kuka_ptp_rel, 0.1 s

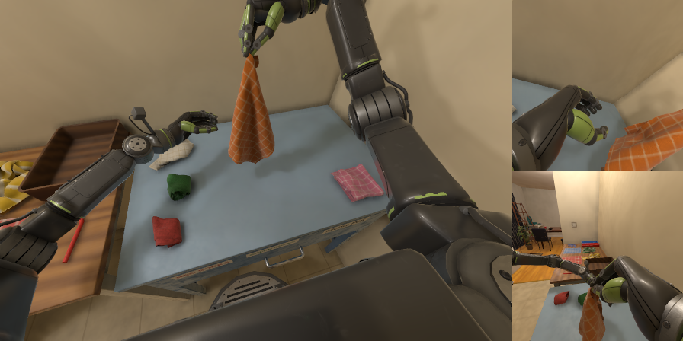R joints 84 24 -29 56 111 -101 -9, 519 -120 1230, -45 51 -73, 46 84 30, 0, tips 15 47 123, 22 52 126, 3 47 125, -13 47 122, -28 49 109. L joints 57 34 -64 84 122 -18 26, 584 -9 1018, -11 -98 -15, -99 11 1, 33, tips 15 -23 124, 21 -71 125, 4 -71 125, -12 -71 121, -28 -74 109. Torso joints 413. Base. Head -15 52. Camera 97 -20 1375, 59 -16 -79, -26 -97 0

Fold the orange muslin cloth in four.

R: PTP_REL {A1 0.87, A2 -0.83, A3 -0.18, A4 -2.07, A5 0.30, A6 -1.65, A7 -1.84}
L: PTP_REL {A1 -0.30, A2 -1.52, A3 1.67, A4 -2.20, A5 1.17, A6 -3.60, A7 -2.45}
L: GRIP(33.2)
